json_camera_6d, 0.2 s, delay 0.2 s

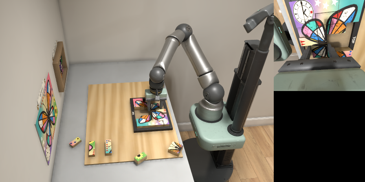R 98 94 1511, -1 78 63, -100 5 -8, 54. Base. Camera 1066, 1 -78 -63
{"arm": {"position": [0.098, 0.094, 1.511], "rotation": [0.096, 0.629, -0.771, -0.995, 0.053, -0.081], "gripper": 0.054}, "base": [0.000, 0.000, 0.000]}

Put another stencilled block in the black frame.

{"arm": {"position": [0.098, 0.098, 1.513], "rotation": [0.096, 0.629, -0.771, -0.995, 0.053, -0.081], "gripper": 0.048}, "base": [0.000, 0.000, 0.000]}
